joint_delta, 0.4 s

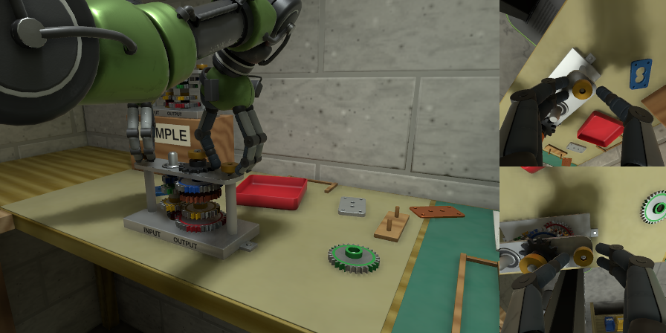R joints 1 -4 111 41 -103 100, 430 -155 144, 0 0 -100, 0 -100 0, 39, tips 0 -28 145, 12 27 147, -12 28 146. L joints -37 -1 107 -39 -94 -111, 431 40 144, 0 0 -100, 78 62 0, 40, tips 0 29 146, 12 -28 146, -12 -28 146. Torso joints 792. Base. Camera -14 -484 286, 81 53 -26, 54 -84 -2

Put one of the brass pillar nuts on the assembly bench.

R500500499500500499469t500512500i500489500m500490500 L500500499500500500468t500487498i500512499m500512499 B500500500
